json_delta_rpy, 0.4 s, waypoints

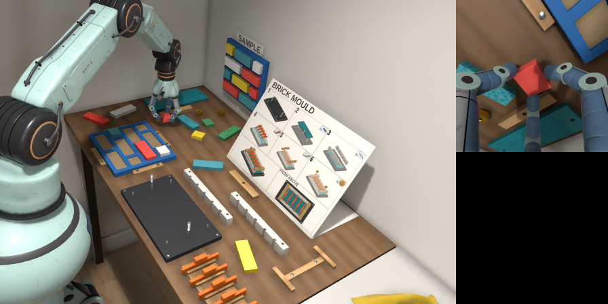R 496 363 44, 0 0 -100, -33 95 0, 40, tips 0 -29 147, 21 12 146, -25 17 147. Base. Camera -111 -809 844, 50 64 -58, 83 -56 9

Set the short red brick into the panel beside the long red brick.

{"arm": {"position": {"x": -53.4, "y": -44.3, "z": 42.3}, "rotation": {"roll": -0.5, "pitch": 0.3, "yaw": 2.6}, "grip": 0.18, "thumb": {"thumb_x": 0.0, "thumb_y": 5.3, "thumb_z": -2.1}, "index": {"index_x": -1.4, "index_y": -0.3, "index_z": -0.2}, "middle": {"middle_x": 6.6, "middle_y": -6.8, "middle_z": -3.0}}, "base": {"forward": -0.1, "left": -0.1, "turn_left": 0.0}}
